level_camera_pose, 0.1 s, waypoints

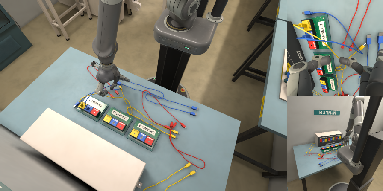R -182 734 435, -10 97 -20, 59 22 78, 23, tips 0 -24 158, 30 125 157, 0 22 160, -30 125 157. Base. Camera 839, 1 87 49, 100 -1 0
R454683359490597480559522578023t500500500i500500500m500500500r500500500 B500500500

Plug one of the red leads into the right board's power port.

R454686362494599487566514574022i500501500
